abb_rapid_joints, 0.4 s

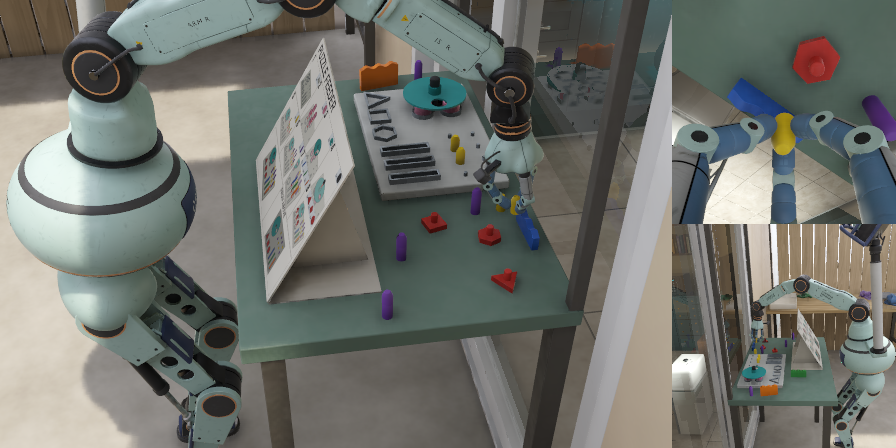R joints 15 54 62 5 50 -118, 645 -174 74, 13 0 -99, -16 99 -2, 13, tips 0 -15 146, 12 7 146, -13 7 145. Torso joints 284. Base. Camera 219 -1295 978, 7 77 -63, 99 -12 -3
MoveAbsJ [15.4,54.0,61.7,5.1,49.8,-117.7], vmax, fine, tool0;
g_MoveTo 13.1;
Set_thumb [0.0,-14.7,145.6];
Set_index [12.4,7.2,146.2];
Set_middle [-12.8,7.0,145.4];
Set_torso [284.5];
Set_base [0.0,0.0,0.0];

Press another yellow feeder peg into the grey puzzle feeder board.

MoveAbsJ [7.0,51.2,66.5,2.8,48.5,-113.3], vmax, fine, tool0;
g_MoveTo 0.6;
Set_thumb [0.0,-9.7,143.6];
Set_index [5.3,2.2,142.2];
Set_middle [-5.8,3.9,142.4];
Set_base [-0.1,0.1,0.0];
